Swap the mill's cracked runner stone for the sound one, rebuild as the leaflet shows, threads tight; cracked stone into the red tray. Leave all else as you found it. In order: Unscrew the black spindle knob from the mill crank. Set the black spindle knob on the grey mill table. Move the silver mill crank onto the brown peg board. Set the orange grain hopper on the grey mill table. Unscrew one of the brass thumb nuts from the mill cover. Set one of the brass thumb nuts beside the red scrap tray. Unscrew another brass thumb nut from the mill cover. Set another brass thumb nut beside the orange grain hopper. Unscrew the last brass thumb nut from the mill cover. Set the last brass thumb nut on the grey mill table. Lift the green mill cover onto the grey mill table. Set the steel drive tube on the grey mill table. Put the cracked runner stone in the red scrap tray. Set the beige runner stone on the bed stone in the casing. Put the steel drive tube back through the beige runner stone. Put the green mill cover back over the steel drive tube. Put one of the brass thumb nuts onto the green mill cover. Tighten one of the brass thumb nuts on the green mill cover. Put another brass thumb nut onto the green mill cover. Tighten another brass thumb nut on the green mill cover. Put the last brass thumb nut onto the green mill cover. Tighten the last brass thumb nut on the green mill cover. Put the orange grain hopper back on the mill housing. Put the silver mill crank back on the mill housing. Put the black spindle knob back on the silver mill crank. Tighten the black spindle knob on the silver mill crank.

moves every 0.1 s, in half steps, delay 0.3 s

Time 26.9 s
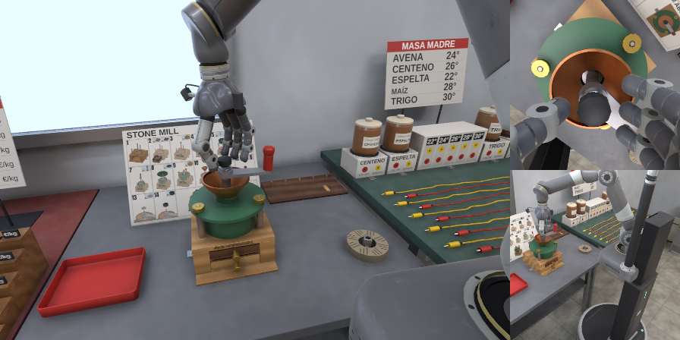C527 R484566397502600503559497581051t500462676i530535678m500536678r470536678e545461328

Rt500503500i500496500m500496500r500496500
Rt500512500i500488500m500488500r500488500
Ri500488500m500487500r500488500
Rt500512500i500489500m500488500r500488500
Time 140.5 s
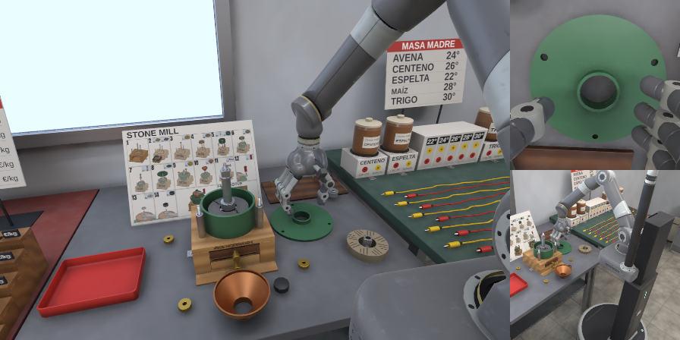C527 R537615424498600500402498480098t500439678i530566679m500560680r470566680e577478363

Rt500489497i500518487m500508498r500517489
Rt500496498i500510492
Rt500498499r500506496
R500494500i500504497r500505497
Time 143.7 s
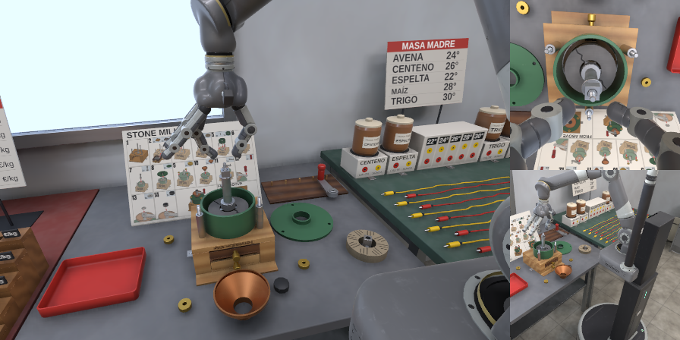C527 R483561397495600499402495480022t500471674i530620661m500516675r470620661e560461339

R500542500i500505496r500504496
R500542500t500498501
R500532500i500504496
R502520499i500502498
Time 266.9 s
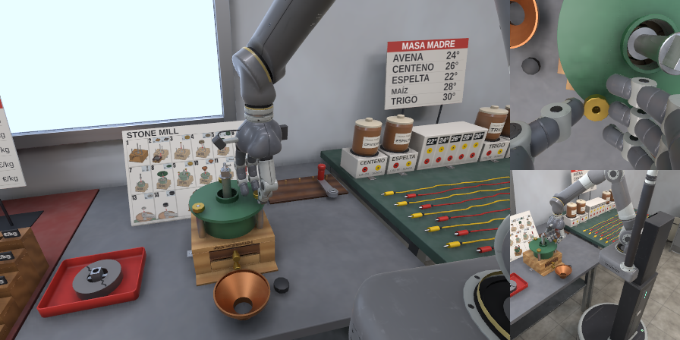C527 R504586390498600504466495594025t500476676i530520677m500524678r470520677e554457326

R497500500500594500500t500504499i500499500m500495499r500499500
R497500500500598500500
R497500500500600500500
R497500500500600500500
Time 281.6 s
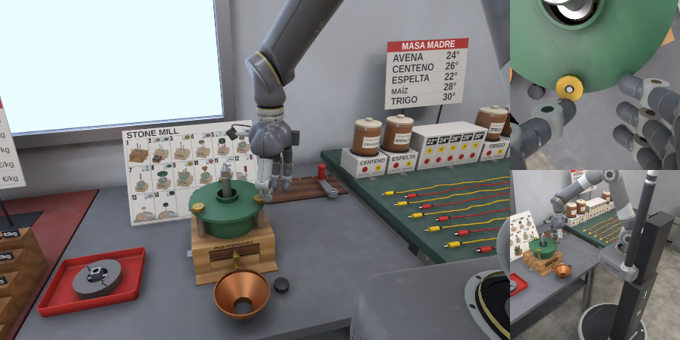C527 R509587394500600500531500595044t500465675i530532678m500533678r470532678e552458329

R479502528t500503500
R490502532t500505500
R498500535t500507500
R505500537t500509499
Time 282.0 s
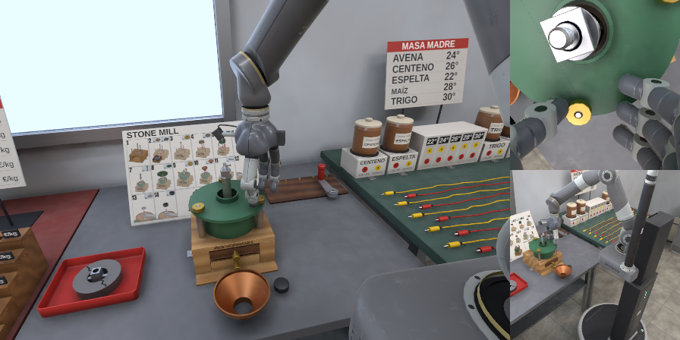C527 R502587396500600499530501595050t500460676i530532678m500533678r470532678e549460330

R513502544t500511499
R523502551502500499500t500511498
R539502532
R565500501t500500499
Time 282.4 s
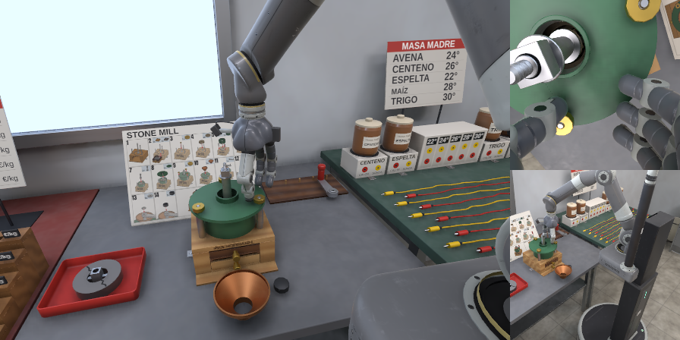C527 R502587404500600500531500595046t500464677i530532678m500533678r470532678e547463335

R562498468t500497500
R523496445
R488500445
R480502460
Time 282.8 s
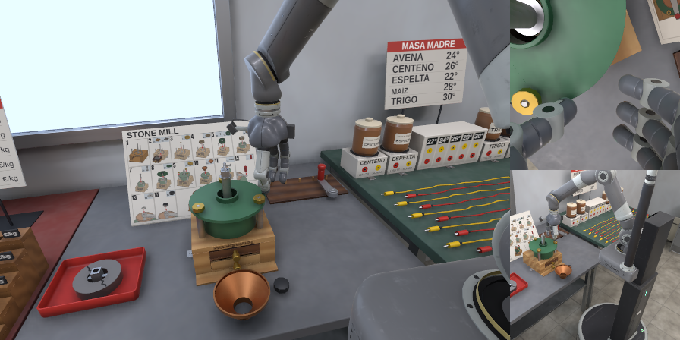C527 R513588405500600500531500595042t500468675i530532678m500533678r470532678e552461334

R490500472
R497500471t500494502
R489502470500480500500t500493502
R473500476500446500500t500497501
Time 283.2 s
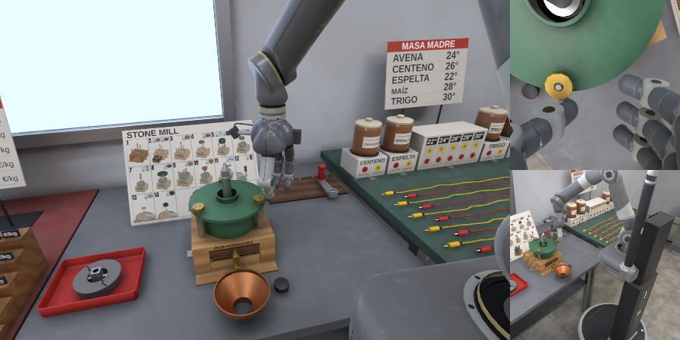C527 R512587396500600500531500595040t500470675i530532678m500533678r470532678e553458329

R462500485499422498500t500499500
R464502494499414498500t500501500
R476502499498434501500
R490500500498470501500
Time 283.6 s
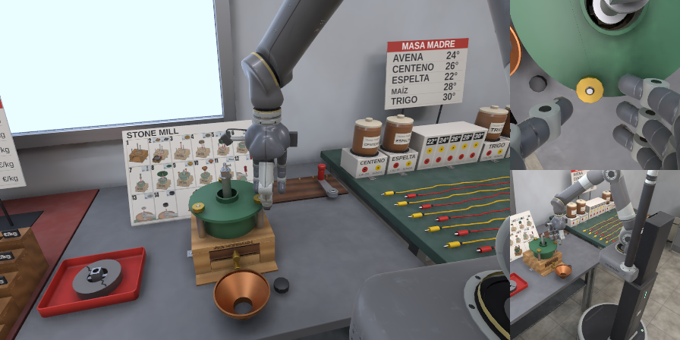C527 R507587390500600500496500600045t500464676i530532678m500533678r470532678e553458328

hold
hold
hold
Rt500509500i500491500m500491500r500492500
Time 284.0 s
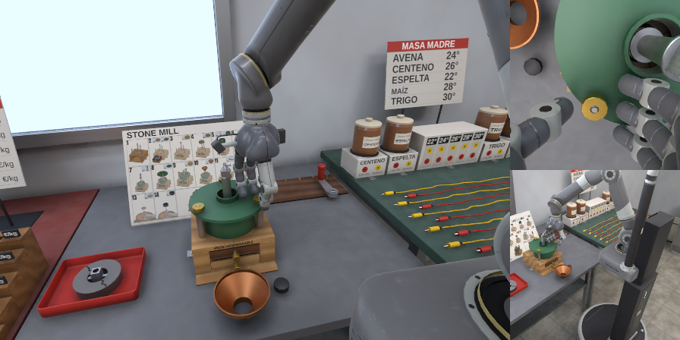C527 R503588390500600500466500594045t500465676i530532678m500533678r470532678e553459330

Rt500513500i500487500m500487500r500488500
Rm500487500r500488500
Rt500511496i500494498m500494498r500494498
Rt500522491i500489496m500489496r500489496
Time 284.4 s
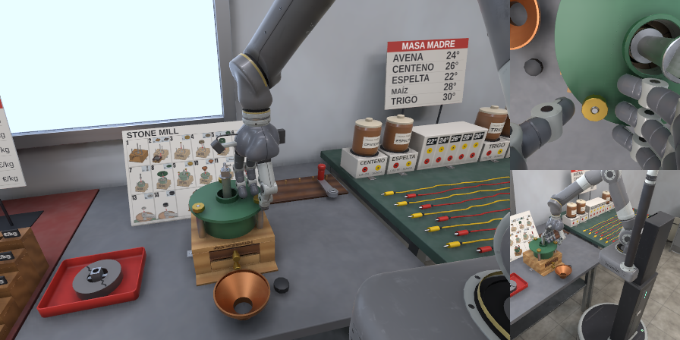C527 R503588390500600500466500594038t500469676i530529678m500529679r470529678e553459330

Rt500526488i500488495m500486494r500489495
R501500502501524502500t500523490i500491497r500491497
R501498504503566500500t500522491i500494499m500482495r500494499
R499498506502594499500t500517493i500499500m500482494r500498500
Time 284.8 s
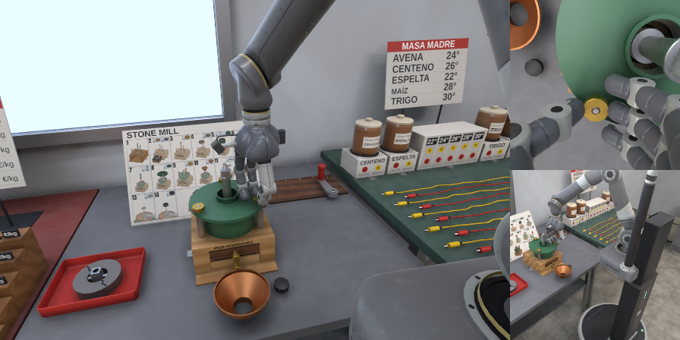C527 R503588390500600499467501594022t500479675i530513675m500524678r470514675e553459330

R499500508500604500500t500514495i500501501m500483495r500501501
R501502507500606500500t500509497i500504501m500487496r500504501
R502502506500606500500t500506498i500505502m500489497r500505502
R502504506502592499500t500504499i500502501m500492498r500502501
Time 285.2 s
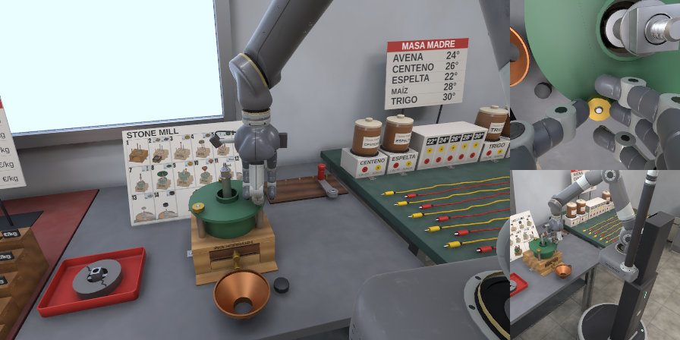C527 R503588389500600500527500596020t500482674i530509674m500525679r470510674e551458327

R502504506502554499500t500502500i500498500m500498500r500498500
Rt500500499i500498499m500502500r500498499
Rt500499499i500500499m500503500r500500499
Rt500498499i500503499m500504499r500503499
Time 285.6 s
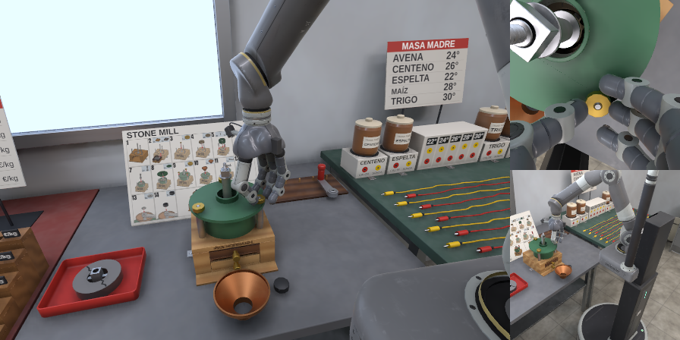C527 R503587389500600500578500562021t500480675i530512675m500525679r470513675e548458325

Rt500496500i500508501m500505500r500508501
Rt500488501i500517503m500508500r500516503
Rt500485501i500517503m500504500r500516503
Rt500486501i500513502r500513502
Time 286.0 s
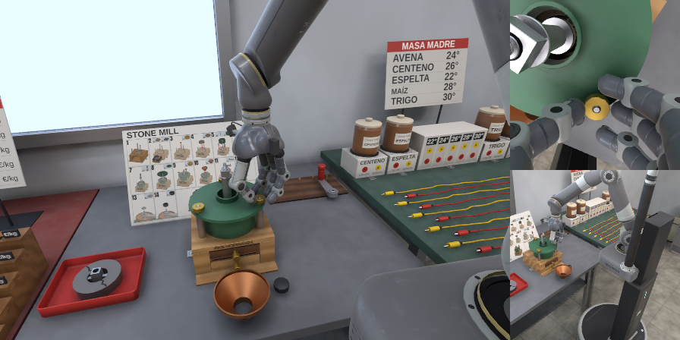C527 R503588390500600500579500562029t500477674i530514675m500529679r470514674e548459325

Rt500495501i500507501r500507501
Ri500504501r500504501
hold
Rt500502500
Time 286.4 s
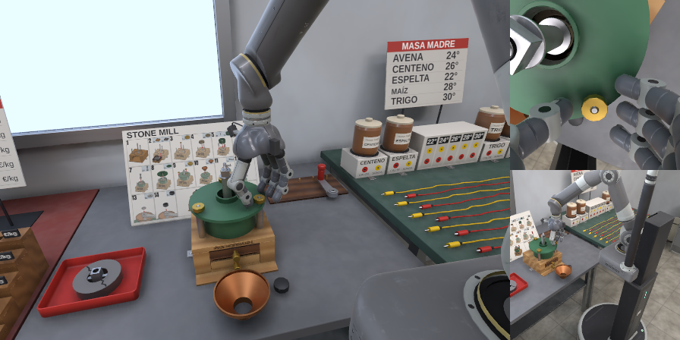C527 R503588390500600500579500561047t500463675i530530677m500533679r470530677e548459326

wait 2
R500482500t500495500i500507500m500506499r500506500
R499464496500496500500t500486500i500515500m500514499r500515500
R495446478500472500500t500478500i500522500m500522500r500522500
R491438461500442500500t500473500i500526500m500526500r500527500
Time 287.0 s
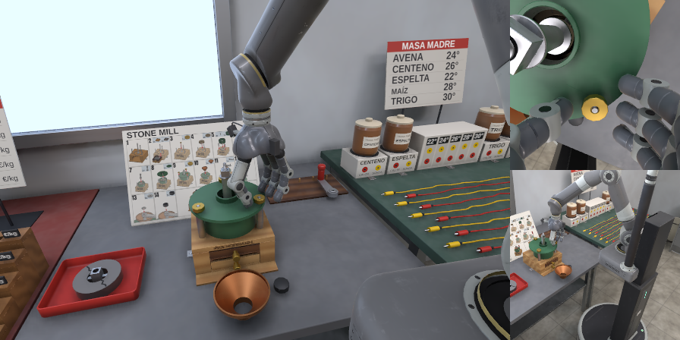C527 R503586390500600500579500561046t500464676i530533678m500534678r470533678e548458325

R486438445500420500500t500471500i500528500m500527500r500528500
R484446436500408500500t500474500i500524500m500524500r500524500
R483456439499412498500i500515499
R487468449499426498500i500507499
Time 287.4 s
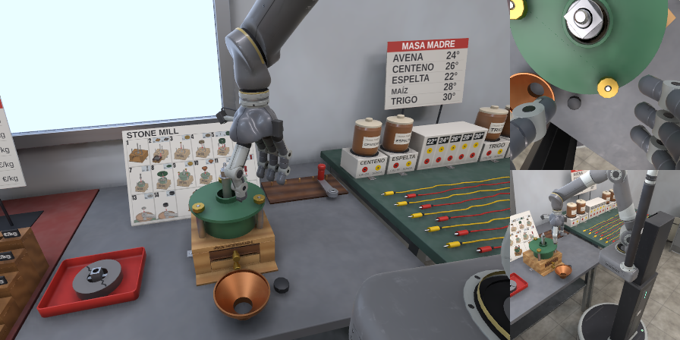C527 R501574382500600501550500587099t500439676i530561679m500561679r470561679e556454317

R490484462499444498500m500502499
R492504468497456500500
R490528462497446500500
R485544450500428500500
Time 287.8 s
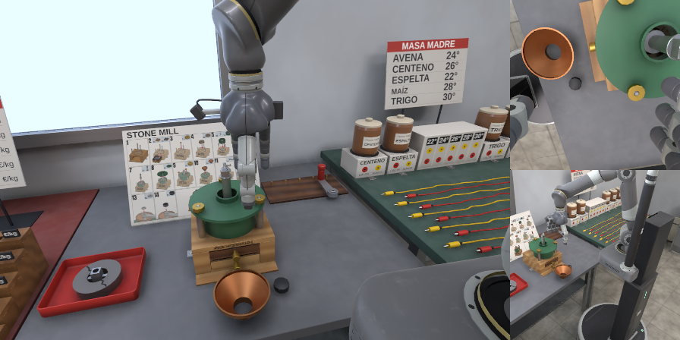C527 R499566371500600501494499600131t500422676i530576678m500576679r470576679e561451309

R484558436500412500500
R484568433500406500500
R486580442500416500500
R488590453500432500500
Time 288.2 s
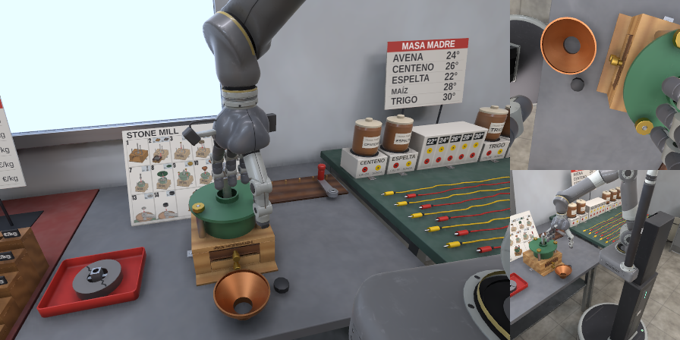C527 R496574362500600500452500588132t500421676i530576678m500576678r470576678e561451309

R492594465498450501500
R494590477498468501500
R497568487500480500500
R498546491501488502500
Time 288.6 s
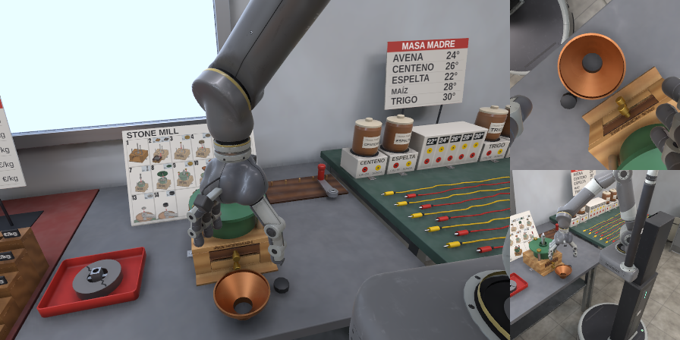C527 R493595349500600500409500542132t500421676i530576678m500576678r470576678e552454315

R499522496501494502500
hold
hold
R501510502
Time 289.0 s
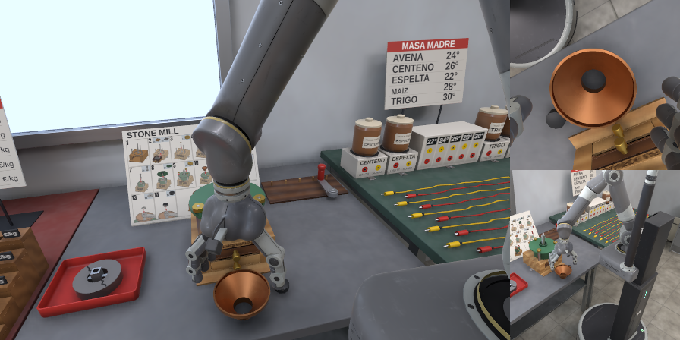C527 R492606347501600500405500531132t500421676i530576678m500576678r470576678e545458321

R501524502e482510507
R500538500e472516513
R499544498e470520520
R502538499e476518517
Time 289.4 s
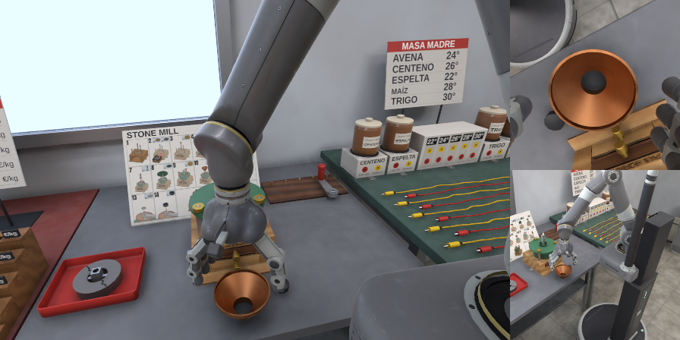C527 R492608347500600500405500531132t500421676i530576678m500576678r470576678e543459321

R503526500e483512511
R502512499e491506505
R500504500e497500500
hold
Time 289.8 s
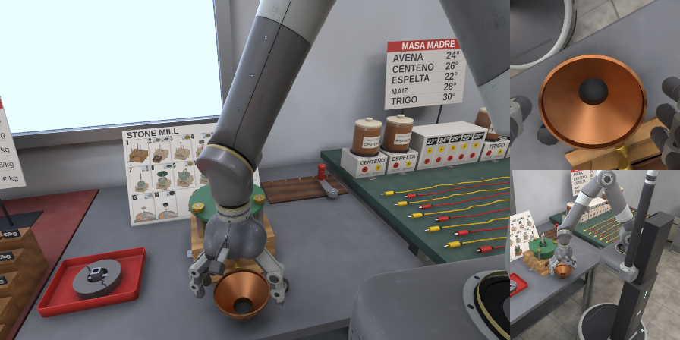C527 R492617347501600500405500531132t500421676i530576678m500576678r470576678e538463325

hold
Rt500505499i500496500m500495500r500497499
Rt500512499i500488500m500487500r500489499
Rt500512500i500488500m500487500r500489500
Rt500509500i500488500m500487500r500488500
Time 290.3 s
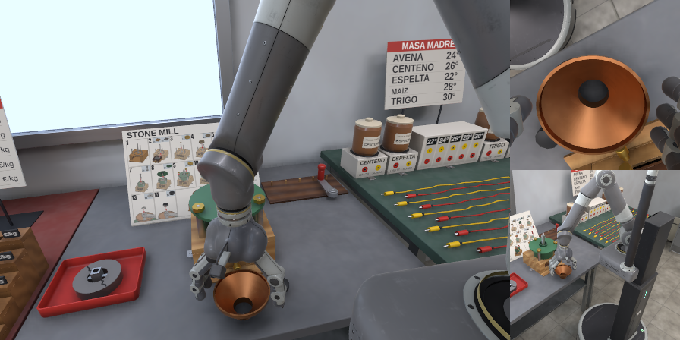C527 R492617347500600500405500531130t500422676i530576678m500576678r470576678e537463325

Rt500494500i500488500m500499500r500487500
Ri500488500r500488500
Rt500499500i500501500m500497500r500501500
Rt500507501i500502500m500495500r500503500
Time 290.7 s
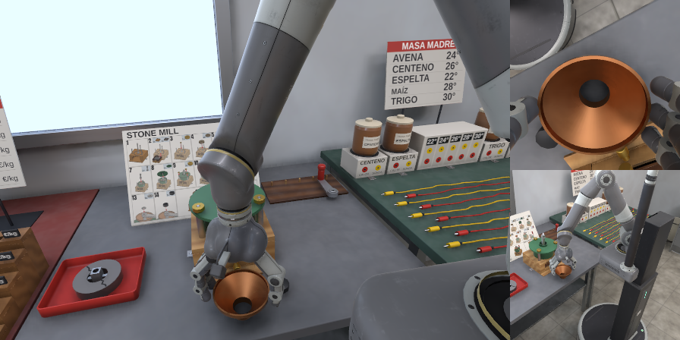C527 R492617347500600500405500531113t500429676i530561678m500566678r470561678e537463325

Rt500515501i500496500m500487500r500496500
Rt500517501i500492500
Rt500516500i500492500m500487500r500492500
Rt500516500i500493500m500486500
